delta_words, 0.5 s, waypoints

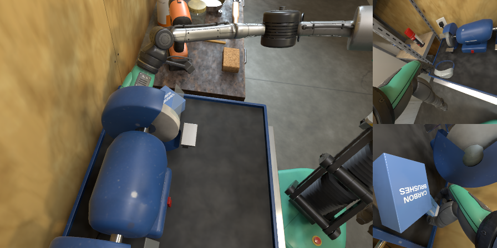R -126 560 417, -47 88 5, -10 0 -100, 29, tips 15 16 125, 15 75 125, 6 44 68, -10 40 60, -21 40 55. L 278 279 98, 0 100 0, 79 0 62, 96, tips 15 12 123, 21 -106 124, 4 -106 125, -13 -107 122, -28 -104 102. Camera 1534, 5 83 56, 100 -6 0

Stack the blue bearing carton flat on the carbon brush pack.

R right 6 up 39 near 5 tipnear 1 cw 4 tipright 4 close 15t501512498i502487498m500500496r500500498l500501497 L left 1
